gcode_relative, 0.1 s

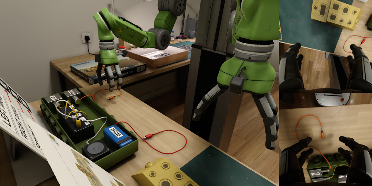R 417 -136 76, 4 8 -100, -5 100 8, 72, tips 19 -44 147, 18 44 147, -18 44 147, -18 -45 146. L 365 382 168, 0 0 -100, 31 -95 0, 126, tips 18 74 147, 18 -74 147, -18 -74 147, -18 74 147. Base. Camera 721 554 420, -49 -74 -46, -83 55 0

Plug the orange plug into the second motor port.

T1 G91 G1 X-0.2 Y-0.6 Z-1.7 A-1.2 B0.7 C1.2 S72.0
T2 G91 G1 X0.1 Y0.4 Z-0.2
